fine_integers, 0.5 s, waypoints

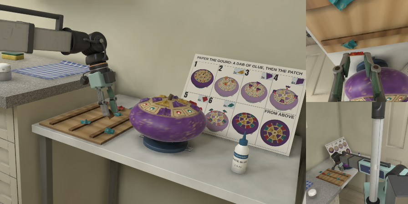R 570 450 881, 31 -18 -93, 58 82 3, 30. Base. Camera 683 -514 1215, 3 96 -29, 100 -1 8
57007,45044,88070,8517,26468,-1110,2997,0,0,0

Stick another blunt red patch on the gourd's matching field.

53067,42604,88027,15107,30741,2269,2417,-12,8,-1
